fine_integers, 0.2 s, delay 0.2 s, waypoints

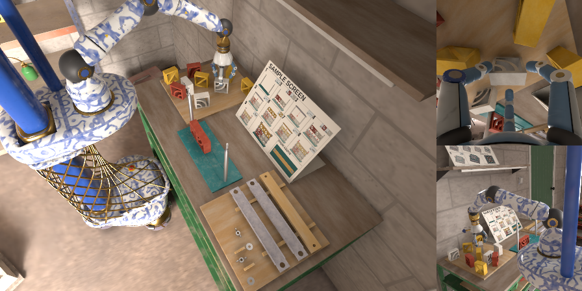R 641 -14 89, -4 -6 -100, 38 -93 4, 67, tips 0 -41 146, 36 20 147, -36 21 147. Base. Camera 116 -928 992, 28 51 -81, 88 -48 0
64103,-1436,8937,30360,5925,-701,6661,0,-4136,14642,3579,2040,14666,-3578,2073,14668,0,0,0

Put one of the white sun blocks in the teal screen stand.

64070,-1517,8208,30362,5923,-677,6269,0,-3685,14644,3171,1839,14668,-3089,1777,14720,8,17,2
